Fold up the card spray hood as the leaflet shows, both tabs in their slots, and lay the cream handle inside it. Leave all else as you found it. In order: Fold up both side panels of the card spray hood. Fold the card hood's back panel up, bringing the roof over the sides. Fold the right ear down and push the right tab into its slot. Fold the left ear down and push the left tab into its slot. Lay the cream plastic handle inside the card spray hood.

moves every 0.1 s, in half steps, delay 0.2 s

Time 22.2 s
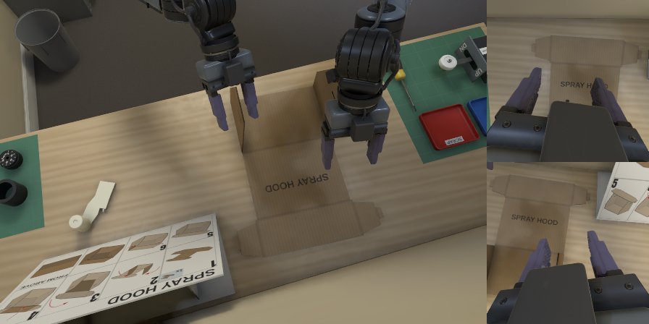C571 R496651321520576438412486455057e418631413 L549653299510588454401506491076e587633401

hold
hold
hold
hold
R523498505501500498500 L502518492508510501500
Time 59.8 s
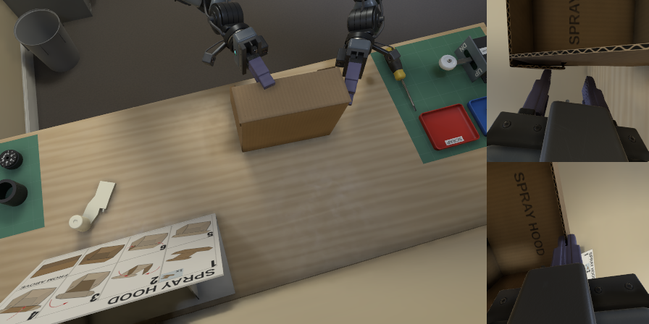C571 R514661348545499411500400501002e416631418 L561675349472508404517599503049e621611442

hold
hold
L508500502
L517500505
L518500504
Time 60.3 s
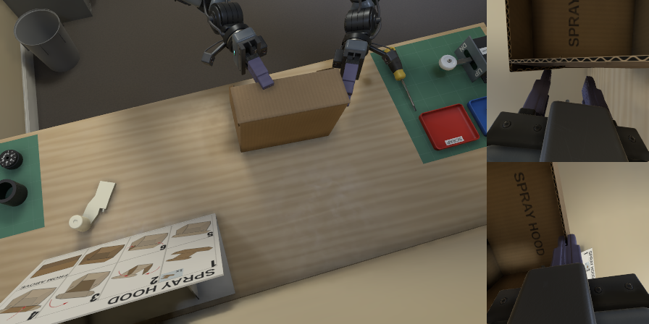C571 R513661347545499410500400501002e416631419 L559675348472508404517599503048e620612442

hold
hold
hold
R500502500502500501515
hold
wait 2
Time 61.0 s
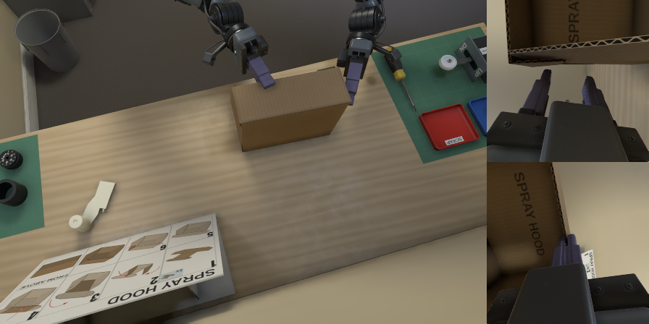C571 R514661348545500411500400500002e416631418 L562675349472508404517599503049e621611442

hold
hold
R491498514500500500506 L510498507
R477500539 L528496517
R457502562501500498510e463488530 L543490530500500500511
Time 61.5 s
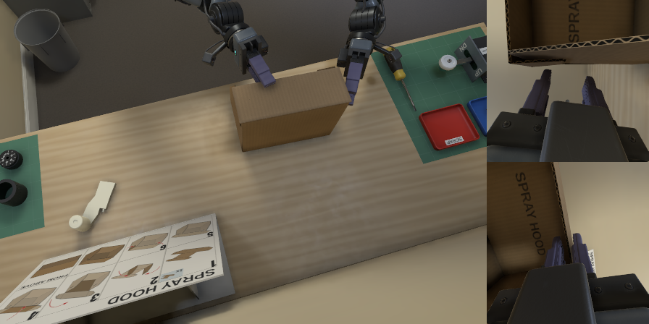C571 R514661348545500411500400500022e416631419 L562675349472508404517599503049e621611442

R437502572504504493500e452482539 L549476543
R418506560513510485509e446476544 L550466547500500500521
R401510533522516476500e443468541 L549462549
R391512501529520467508e440464529 L542464541498500499515
R389516479532522464500e440460517 L530472533
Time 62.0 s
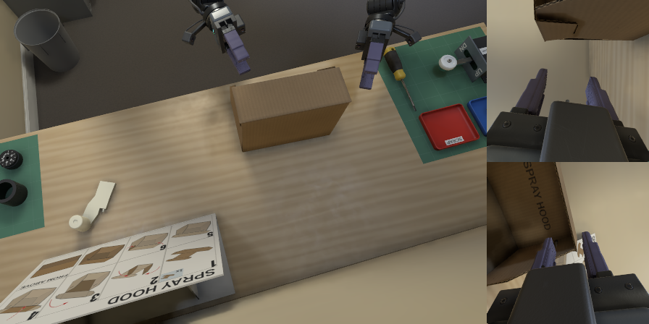C571 R497662364541504409492401492042e405627427 L574669359472509404517598504067e629601445

R393518461532522464505e444458505 L519482521
R398516451532520466500e445456495 L508492507
R403516442529520467503e448456485
R407516437529518469500 L500500500
R412516434526518471500
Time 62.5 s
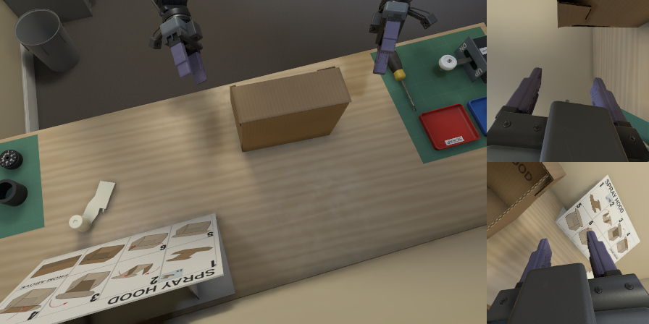C571 R468667355527521406457415469058e389616431 L580664365472508404517598503075e634593446

R411514432526518472500
R413514430525516474505
R416514429525516474500
R418516428525516474500
R418516428525514474500
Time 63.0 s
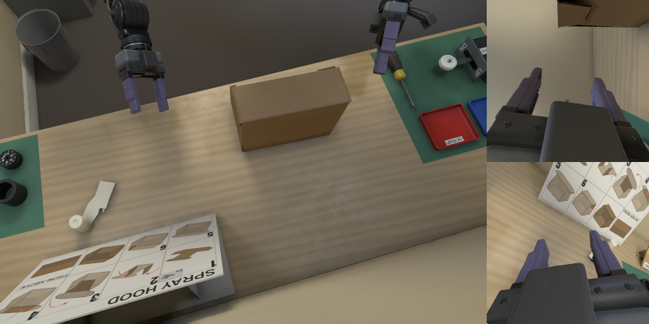C571 R443671336519537409431439461063e376603426 L580664365472508404517598503075e634593446

R418516428524514476503
R419514426524516476500
R423516425523516474500e489474467
R421518426523514474500
R424520428524514476504
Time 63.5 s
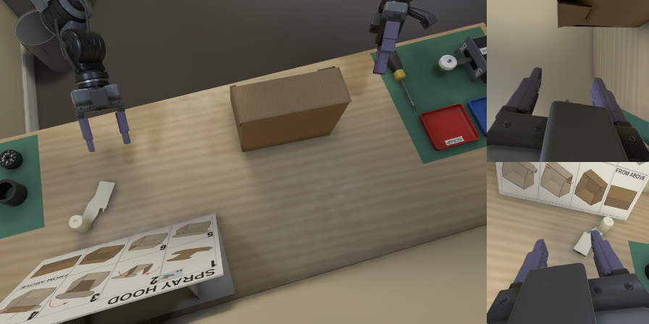C571 R421675316517552416414466461066e370592420 L580664365472508404517598503075e634593446

R428522424524514476500
R435528422522512478500
R443540421519512481500
R465546432515510486500
R492546451
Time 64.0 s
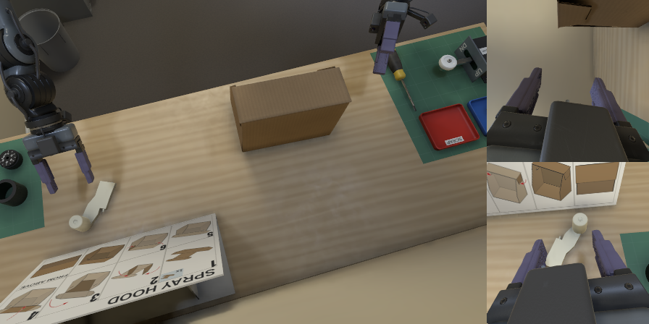C571 R401682295520564426405494469070e372592408 L580664365472508404517598503075e634593446

R502536473 L500500500
hold
hold
hold
hold
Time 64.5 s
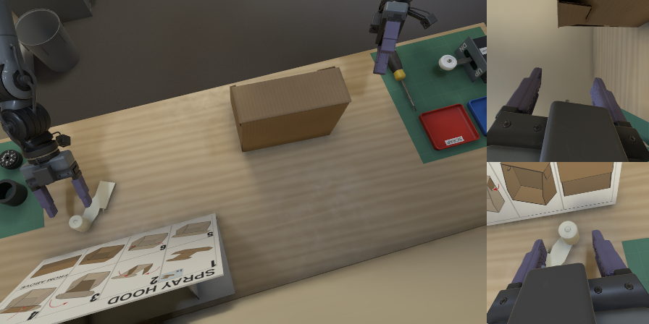C571 R399690286521567429404500472070e381599396 L580664365472508404517598503075e634593446

R507522477500498500494
R512540456500498500489
R518542449
R510536461
R505520478
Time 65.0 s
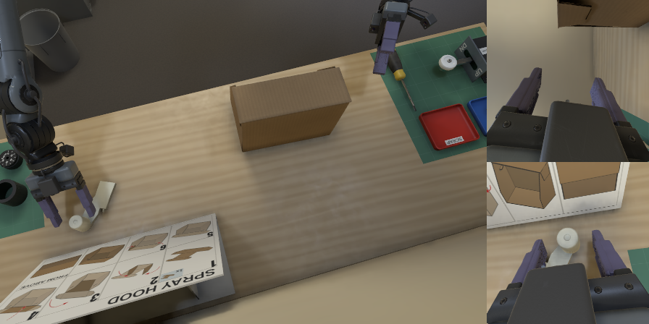C571 R401696279522567429404500471064e387602391 L580664365472508404517598503075e634593446

hold
hold
R498500499500500500460
R500500500500500500460
R500500500500500500460
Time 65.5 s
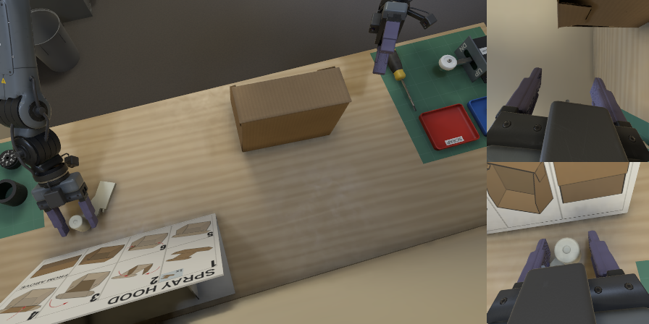C571 R402700276522567429404500471052e395605384 L580664365472508404517598503075e634593446

R499500502500500500467
R500500500
hold
hold
R501474509
R507450523e439470541
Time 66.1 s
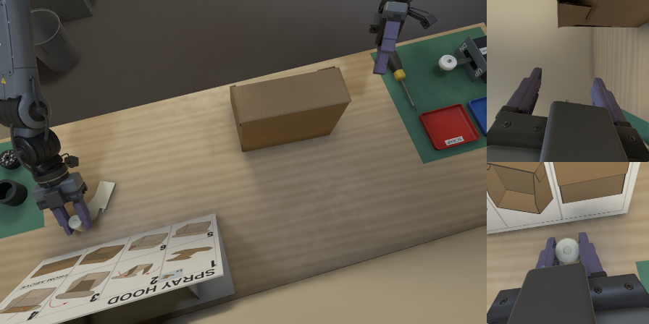C571 R402700275522567429404500471033e395605384 L580664365472508404517598503075e634593446

R522450549500502500500e431468560
R548466572
R564482583500502500500
R564488581500504500500
R566494582
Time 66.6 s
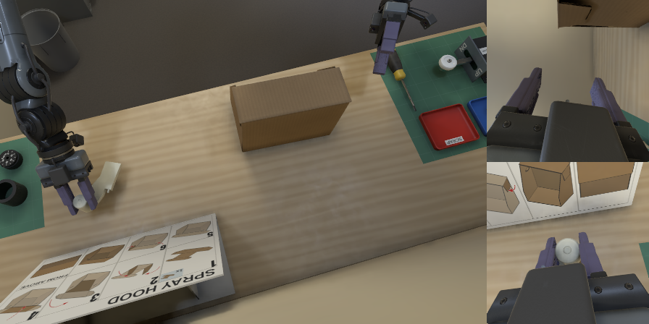C571 R409690288520567429404500472033e382600396 L580664365472508404517598503075e634593446

R566498582498502499500
R566500582498504499500e490500539
R566502582501504498500e494502532
R566502582500504500500e498508531
R566502582500504500500
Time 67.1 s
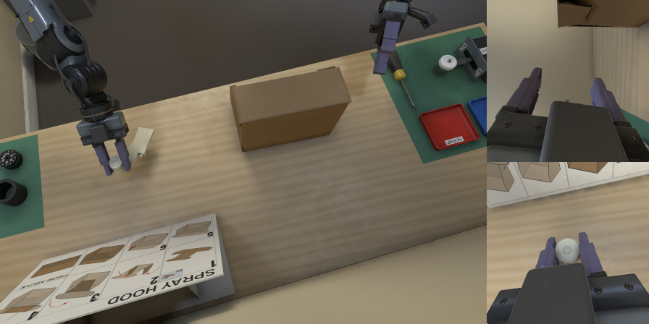C571 R427688311518567428403500476033e376599410 L580664365472508404517598503075e634593446

R568504583
R567504580500504500500
R567504580
R569504581500504500500
R569504579498504499500e532540525
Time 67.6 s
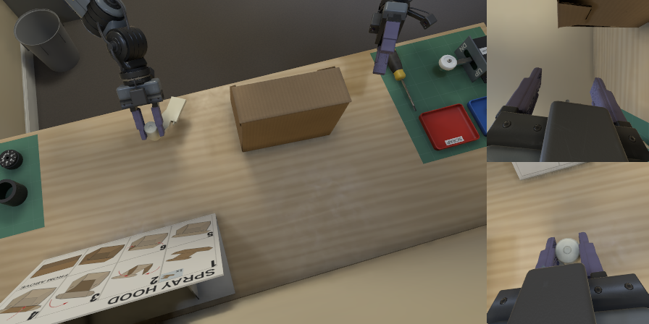C571 R445689333515567428402500479033e377603419 L580664365472508404517598503075e634593446

R572504578498504499500e539544523
R572504578500504500500
R574504576500504500500
R577504573500504500500
R579506567499504502500
